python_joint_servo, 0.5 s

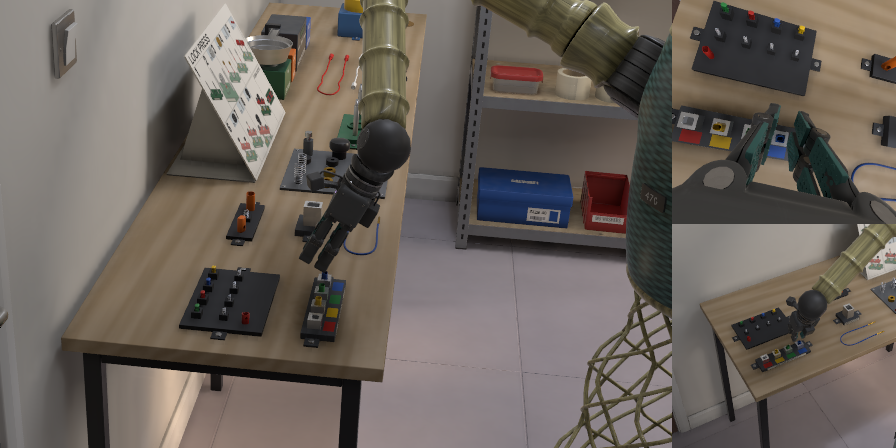R joints 125 45 38 126 68 63 -65, 667 -264 76, 37 -22 -90, -52 -85 0, 22. Torso joints 606. Base. Camera 1312 1313 962, -35 -83 -44, -93 37 5
arm.servo_j([2.182, 0.777, 0.662, 2.205, 1.192, 1.106, -1.138])
arm.gripper.move(0.022)
torso.move(0.606)
base.move(0.000, 0.000, 0.000)

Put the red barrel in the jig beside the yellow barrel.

arm.servo_j([2.114, 0.644, 0.740, 2.027, 1.378, 1.217, -0.900])
torso.move(0.607)
